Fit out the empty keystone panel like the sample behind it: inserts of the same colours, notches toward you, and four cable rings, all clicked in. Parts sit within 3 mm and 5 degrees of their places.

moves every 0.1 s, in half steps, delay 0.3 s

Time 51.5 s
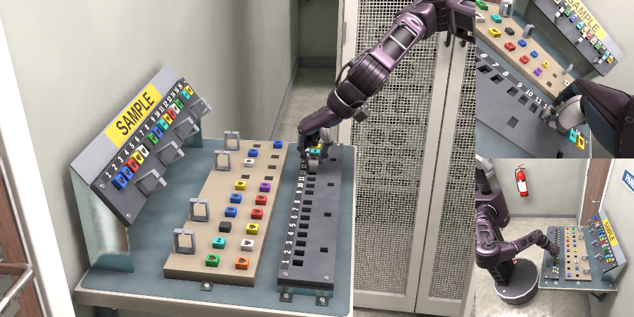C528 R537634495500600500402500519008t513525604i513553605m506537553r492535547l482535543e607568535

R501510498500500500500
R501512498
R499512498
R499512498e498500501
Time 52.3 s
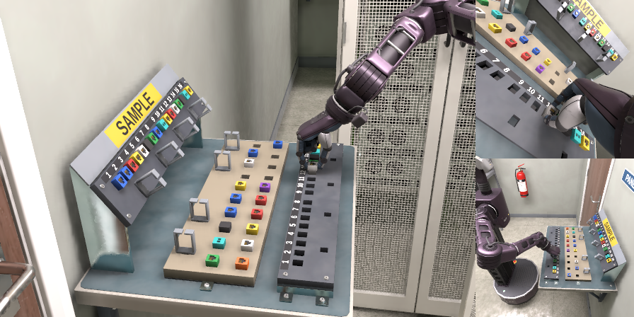C528 R537638495501600499402501519008t513525604i513553605m506537553r492535547l482535543e606569535

hold
hold
R501500498t500506499i501494499r500501500
Rt500501500i500499500r500501500
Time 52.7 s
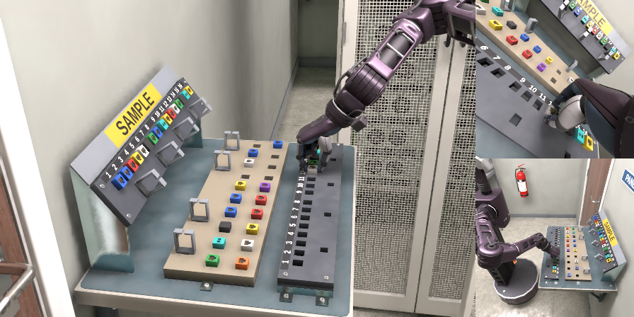C528 R537639495501600499402501519008t513525604i513553605m506537553r492535547l482535543e606570534

Rt500498500i500502500r500499500
Rt500496500i500503500r500499500
R499492498t500493500i500506500m500500501r500499501l500500501
R498482499502502501500i500506500m500499504r500500503l501498502
R492480500i500504500m500500505r500499503l500499504
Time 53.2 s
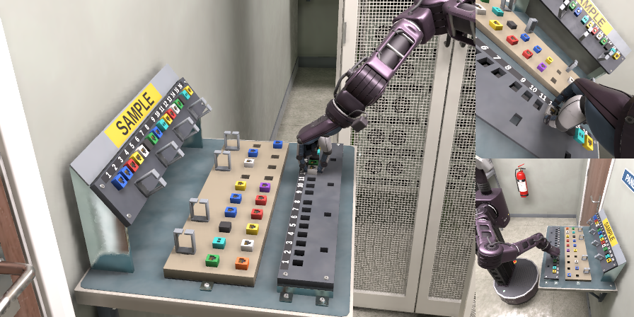C528 R537639495501600499402501519009t513524605i513555606m506537553r492535547l482535543e606570534

R486482502t500499500m500500505r500499506l500499503
R480488504m500500505
R478498504m500500504l500500501
R482510503l500500501
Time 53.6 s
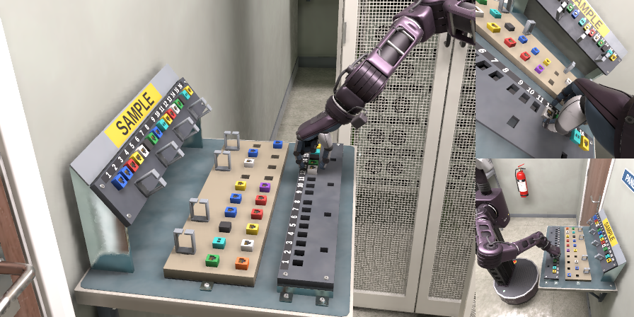C528 R536637495500600500402500519018t513518605i513561606m506537556r492534550l482533545e606569534

R488518501r500500501
R494522500l500500501
R498530501l501500501
R500530500t501504500l501500501
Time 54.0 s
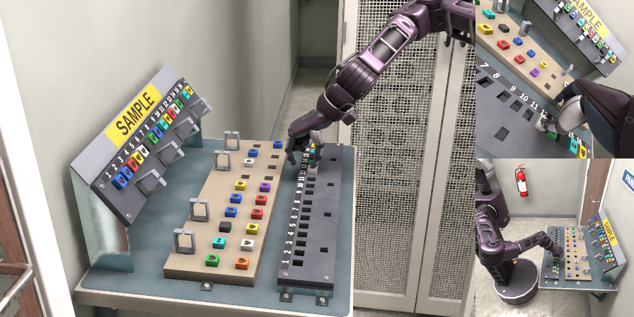C528 R532636496500600500402500519019t513518605i513561606m506537561r492533554l482533547e603568533

R501530502t502504500l500500501
Rt503504500m500500501l500500501
Rl500500501
R499526502t504505501
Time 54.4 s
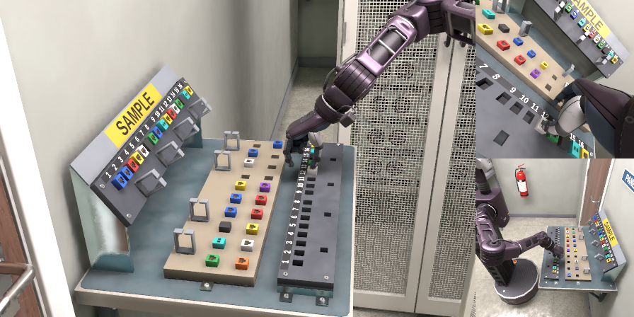C528 R531637496500600499402500519021t511516604i513561606m506537562r492533555l482533548e602569533

R499512502
R499496502t503505501i500498500l500500501
R493490496t502504500i501493499m500500499l501500500
R487488483t500502500i500498500m499500500e488488495
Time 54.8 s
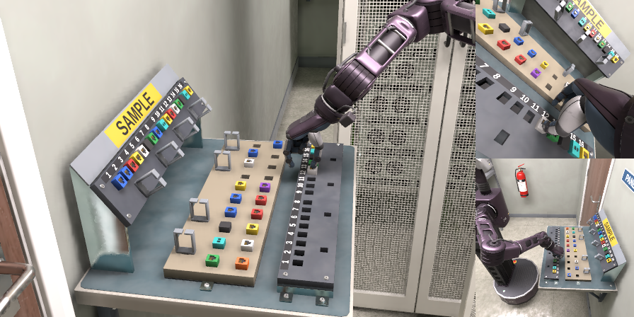C528 R531637496501600499402501519020t511516604i513561606m506537562r492533555l482533549e602569533

R478488467
R468492455
R457498446l500500501
R450500435
